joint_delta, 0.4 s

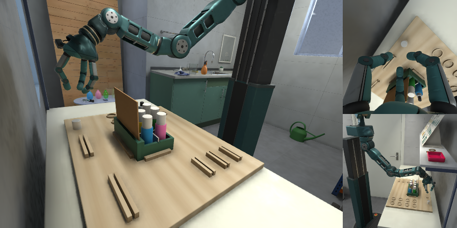R joints -10 41 69 17 -59 158, 687 144 1033, 21 9 -97, -85 -48 -22, 38, tips 0 -28 153, 23 13 153, -24 14 153. Torso joints 790. Base. Camera 536 728 1158, -27 -89 -35, -96 27 8

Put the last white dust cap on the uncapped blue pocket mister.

R500511274496752514499t500500500i500500500m500500500
